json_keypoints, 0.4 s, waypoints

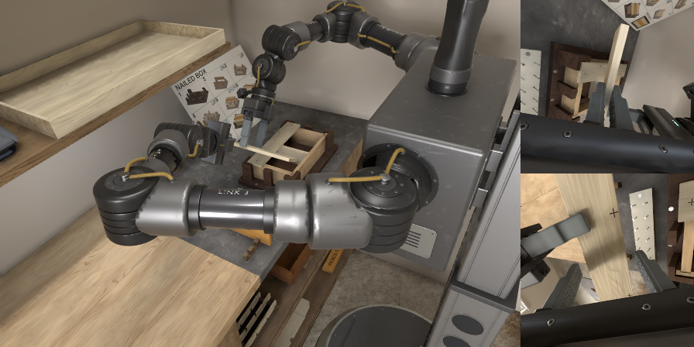R 513 -11 1011, -2 57 -82, 3 -82 -57, 73. L 568 15 1011, 20 -80 -56, 2 -57 82, 8. Base. Camera -36 672 1589, 48 -62 -62, -83 -56 -9
{"right": {"points": [514.5, -79.6, 1109.1, 511.5, 27.4, 1037.5, 513.9, -49.1, 984.0]}, "left": {"points": [544.7, 111.4, 1079.0, 568.7, 7.2, 1022.7, 568.1, 23.2, 999.7]}, "base": [0.0, 0.0, 0.000]}

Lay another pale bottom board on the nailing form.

{"right": {"points": [514.6, -79.1, 1107.3, 512.2, 11.7, 1024.4, 513.6, -32.1, 993.7]}, "left": {"points": [544.8, 111.4, 1079.0, 568.6, 9.4, 1019.5, 568.2, 20.9, 1003.1]}}
